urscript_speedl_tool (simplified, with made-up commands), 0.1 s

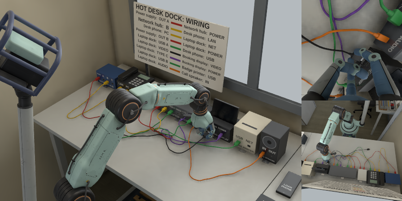R 160 1144 1317, 12 99 12, 74 -17 66, 25, tips 0 28 102, 16 6 148, -15 5 149. Base. Camera 1179, -4 58 81, 100 7 0

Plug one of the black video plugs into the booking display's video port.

speedl(in_tool([-0.021, 0.020, -0.006, -0.09, 0.09, -0.29]), a=5)
rq_move(238)
set_thumb([0.000, 0.000, 0.000])
set_index([0.000, 0.000, 0.000])
set_middle([0.000, 0.000, 0.000])
set_base([0.000, 0.000, 0.00])
